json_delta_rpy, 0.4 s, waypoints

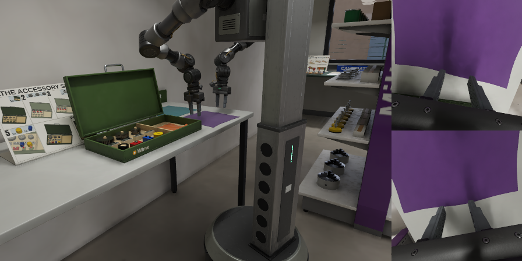R 418 -143 57, -2 8 -100, 98 20 0, 44. L 367 108 57, 2 -9 -100, -98 -20 0, 44. Base. Camera -723 967 391, 75 -59 -30, -62 -78 -2

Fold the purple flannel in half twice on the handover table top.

{"right": {"position": {"x": -0.2, "y": -0.1, "z": -43.7}, "rotation": {"roll": -4.5, "pitch": -0.7, "yaw": -0.1}}, "left": {"position": {"x": 0.9, "y": -2.9, "z": -43.3}, "rotation": {"roll": 4.9, "pitch": 1.1, "yaw": 0.0}, "grip": 0.41}}
